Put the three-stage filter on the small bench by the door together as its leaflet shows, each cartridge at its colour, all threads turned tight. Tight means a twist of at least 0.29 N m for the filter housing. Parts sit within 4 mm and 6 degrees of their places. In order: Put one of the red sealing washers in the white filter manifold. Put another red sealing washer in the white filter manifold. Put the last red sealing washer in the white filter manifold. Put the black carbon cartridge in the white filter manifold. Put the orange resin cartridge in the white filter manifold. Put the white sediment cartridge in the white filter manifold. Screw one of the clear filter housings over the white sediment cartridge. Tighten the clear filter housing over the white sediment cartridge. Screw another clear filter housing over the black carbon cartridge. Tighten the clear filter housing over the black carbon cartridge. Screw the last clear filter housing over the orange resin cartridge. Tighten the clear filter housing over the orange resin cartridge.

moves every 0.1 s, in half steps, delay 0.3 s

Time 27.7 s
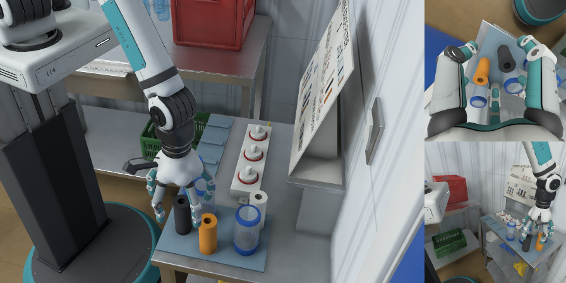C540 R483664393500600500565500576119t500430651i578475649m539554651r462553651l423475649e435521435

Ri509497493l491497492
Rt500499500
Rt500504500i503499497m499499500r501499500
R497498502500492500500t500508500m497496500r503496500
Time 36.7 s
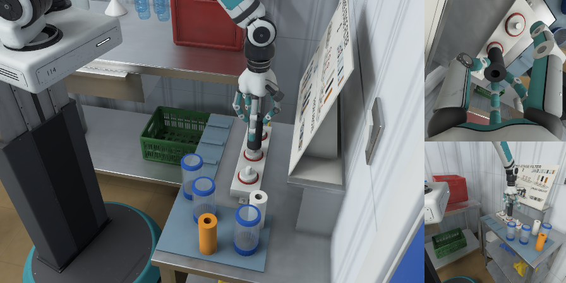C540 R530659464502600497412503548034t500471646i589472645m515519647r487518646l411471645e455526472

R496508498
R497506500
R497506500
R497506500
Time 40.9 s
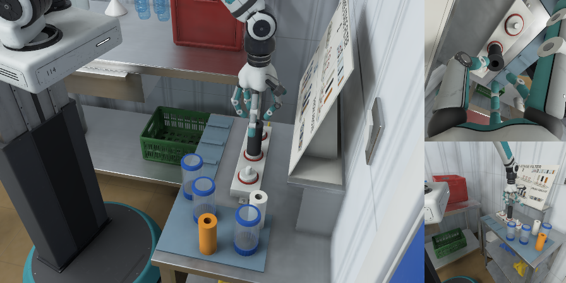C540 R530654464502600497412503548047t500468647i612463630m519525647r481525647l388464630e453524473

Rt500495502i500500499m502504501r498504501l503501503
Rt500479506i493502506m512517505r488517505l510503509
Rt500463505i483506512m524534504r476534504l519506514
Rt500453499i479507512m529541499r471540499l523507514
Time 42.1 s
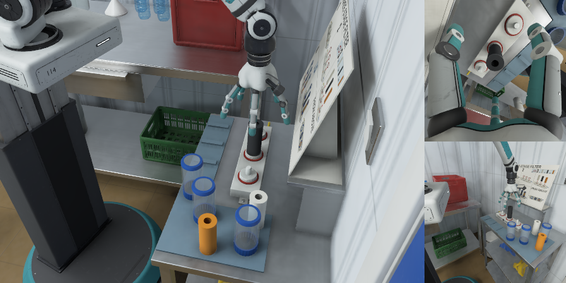C540 R530654464502600497412503548158t500409647i586472647m553572647r447572647l414472646e453524473

R469492439499524467500t500511500i491503500m494492500r506492500l510503500
R466496424502530474500t500509500i490503500m494492500r506491500l510503500
R462498412502534486500t500506500i490503500m494492500r506491500l510503500
R459500407505536494500t500505500i490503500m494492500r506491500l510503500
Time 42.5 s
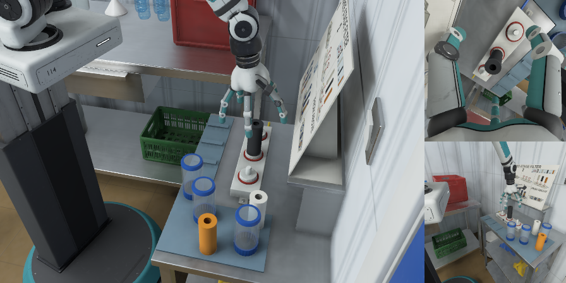C540 R527653457522597494420522555150t500419647i580474647m550568647r450568647l421474647e444515469

R459500407506536498500t500504500i490503500m494492500r507491500l510503500
R461500406504536499500t500505500i490503500m494492500r507491500l510503500
R460500408504536499500t500506500i490503500m494492500r507491500l510503500
R459502407506536498500t500507500i490503500m494492500r507491500l510503500
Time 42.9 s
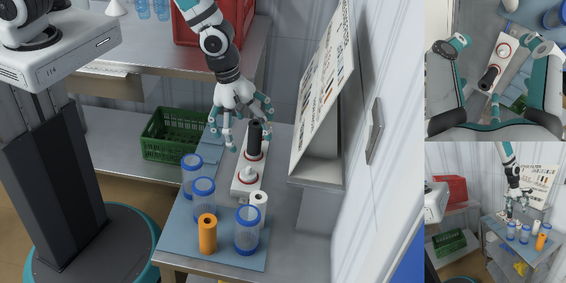C540 R519653437530595490439527575128t500427647i568478647m542558647r458557647l433478647e439513461

R459502407505536497500t500508500i489503500m494491500r507491500l510503500
R461500406503536498500t500508500i489504500m493491500r507491500l511504500
R461500406504536499500t500509500i489504500m493491500r507490500l511504500
R461502406506538501500t500508500i489504500m493491500r507490500l511504500
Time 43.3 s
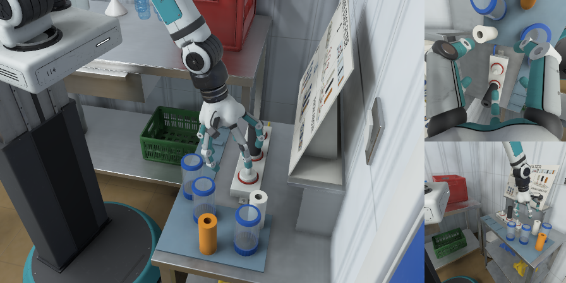C540 R512653419527595487459524588109t500433647i558481647m536550647r465548647l443481647e437513454

R461506410509536506500t500509500i489504500m493490500r507490500l511504500
R470522426515528514500t500509499i494502499m494491499r503495499l506502499
R478538444519522521500t500511499i494502499m496495499r503496499l506502499
R489542466521512527500t500511500m498497500r501498500
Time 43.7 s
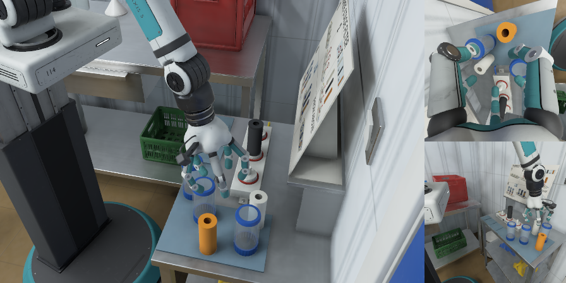C540 R502654396523596484490519598082t500445647i544486647m528538647r474536647l457486647e434517443

R496534488520504525500t500501500m499498500r501498500
R499518498511500516500t500503499i492502498m495493498r505493498l508502498
Rt500502500i499500500m499499500r501500500l501500500
R497496502500500500500t500505500r500501500
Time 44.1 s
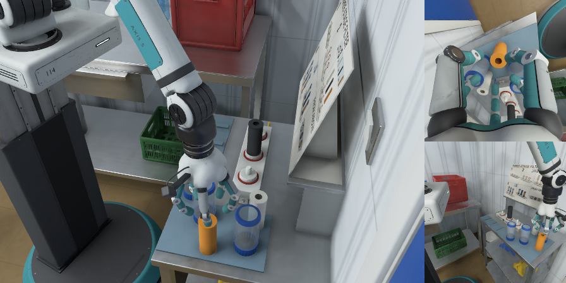C540 R498661386507600495501505600065t500456646i538488646m523532646r477531646l463488646e439526435

Rr498503501l497499501
R499500498t500501500i498501500m498498500r502498500l502501500
R499510498t500501500i500500501m499499500r500499500l500500501
R498518501t500504500i497501500m497496500r502497500l504501500
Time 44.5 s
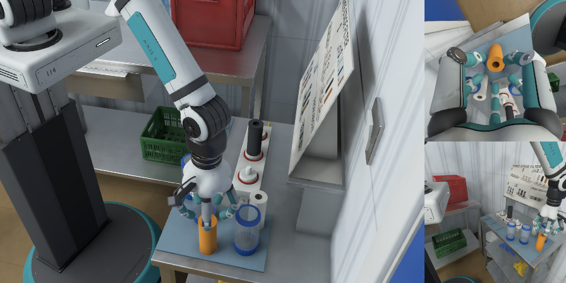C540 R498664386500600500501500600059t500460646i535489646m521530646r479530646l466489646e441530432

R498524501i496501500m497496500r502497500l504501500
R497530502t500504500l505502500
R497530502t500504500i496501500m497496500r502497500l504502500
R498528501t500504500i496501500m497496500r502497500l504502500
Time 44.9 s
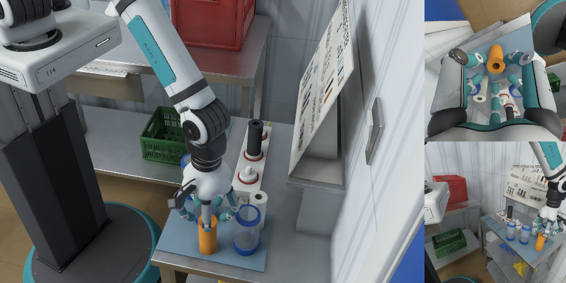C540 R498667386500600500501500600055t500463646i534489646m520528647r480528646l467489647e442532431

R497520500t500504500i496501500m497496500r502497500l505501500
R497512500t500504500i496501500m497496500r502497500l505501500
R497506500t500504500i496501500m497496500r502497500l505501500
R498502501t500504500i496502500m500499500r502497500l505502500
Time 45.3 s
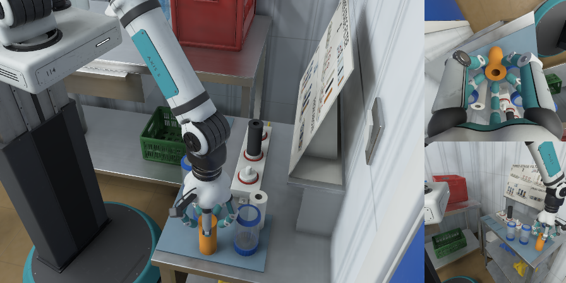C540 R498673386500600500501500600045t500468646i529490646m516523647r482525646l472491647e444536430

Rt500502500i499501500r503497500l500500499
R497500500i498501499m497496498r501498499l503501498
Rt500505498i492502496m493490495r504493496l509503496
Rt500509496i486504494m490486493r507489494l515505494
